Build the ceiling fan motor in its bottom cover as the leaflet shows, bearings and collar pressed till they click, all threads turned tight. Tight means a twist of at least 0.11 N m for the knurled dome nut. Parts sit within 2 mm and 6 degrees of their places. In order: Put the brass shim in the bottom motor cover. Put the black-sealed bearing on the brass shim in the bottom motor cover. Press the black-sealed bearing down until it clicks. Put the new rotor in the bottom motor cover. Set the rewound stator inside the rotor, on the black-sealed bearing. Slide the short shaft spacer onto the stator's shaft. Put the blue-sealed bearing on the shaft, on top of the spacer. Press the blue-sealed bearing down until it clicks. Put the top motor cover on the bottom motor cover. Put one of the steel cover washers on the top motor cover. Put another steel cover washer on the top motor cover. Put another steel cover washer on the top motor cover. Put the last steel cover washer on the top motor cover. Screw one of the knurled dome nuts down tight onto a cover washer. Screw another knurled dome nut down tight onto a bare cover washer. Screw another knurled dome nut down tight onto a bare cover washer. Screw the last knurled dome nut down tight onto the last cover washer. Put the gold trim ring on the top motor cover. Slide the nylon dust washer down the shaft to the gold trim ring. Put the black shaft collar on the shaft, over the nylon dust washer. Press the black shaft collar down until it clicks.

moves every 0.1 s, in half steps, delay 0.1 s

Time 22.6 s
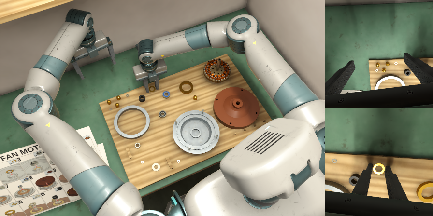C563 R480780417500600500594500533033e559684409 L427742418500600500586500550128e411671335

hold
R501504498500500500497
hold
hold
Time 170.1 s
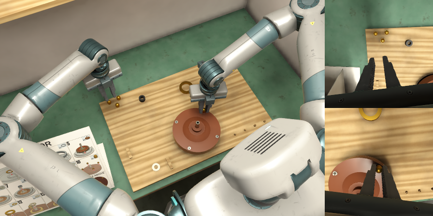C563 R533766383500600500599500512015e604666416 L442742387500600500586500551021e396670315

R501502498500654500500
R503502500500654500500e507520500
R503502500500654500500
R503502500500654500500
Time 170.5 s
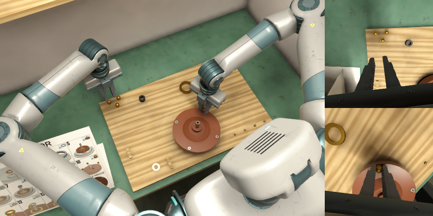C563 R533766383500600500576500435015e606669416 L442742387500600500586500551021e396670315

R503502500500654500500e507518500
R503502500500654500500
R504502498500656500500
R504502498500656500500e506520499
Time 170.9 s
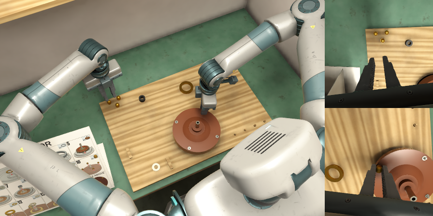C563 R533766383500600500492500400015e607672416 L442742387500600500586500551021e396670315

R502502497500654500500
R502502497500654500500
R502502497500654500500e504524501
R502502497500654500500
